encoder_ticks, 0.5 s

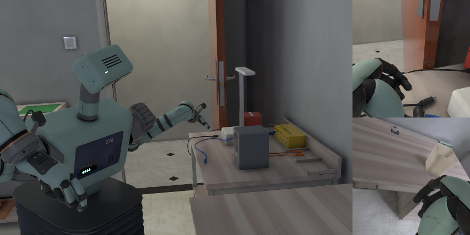R joints 100 107 -52 106 141 -90 55, 506 -334 274, -14 24 -96, 98 14 -10, 37, tips 13 5 95, 12 73 96, 5 37 62. L joints -30 23 78 122 51 -94 132, 76 731 71, 47 52 -72, 74 -67 0, 17, tips 14 -18 91, 14 -59 92, 5 -36 62. Torso joints 94. Base. Camera 1031 -632 574, -63 73 -26, 77 64 -6
3182,3269,1457,3259,3648,1022,2670,37,13,5,95,12,73,96,5,37,62,1702,2305,2940,3434,2633,978,3552,17,14,-18,91,14,-59,92,5,-36,62,94,0,0,2048

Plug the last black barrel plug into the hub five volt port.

3180,3268,1456,3259,3647,1024,2669,38,13,5,95,12,73,96,5,37,63,1707,2341,2912,3319,2599,1017,3516,13,14,-20,91,14,-57,91,5,-36,62,95,0,0,2048
